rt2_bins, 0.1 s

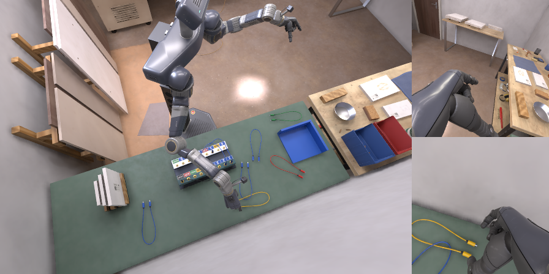R 569 -595 1017, 28 20 -94, 57 -82 0, 41, tips 15 7 120, 15 84 121, 6 43 74, -10 41 65, -22 39 59. L 560 429 1279, 73 -23 -64, -30 -95 0, 72, tips 15 13 123, 15 -106 124, 6 -43 74, -10 -41 66, -22 -39 59. Base. Camera 397 -697 2131, -12 33 -94, 93 36 1

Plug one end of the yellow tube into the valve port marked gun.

0 129 128 108 128 128 128 178 128 131 128 128 126 128 128 128 128 128 128 128 128 128 128 128 128 128 128 128 128 63 128 128 128 128 128 128 128 128 128 128 128 128 128 128 128 128 128 128
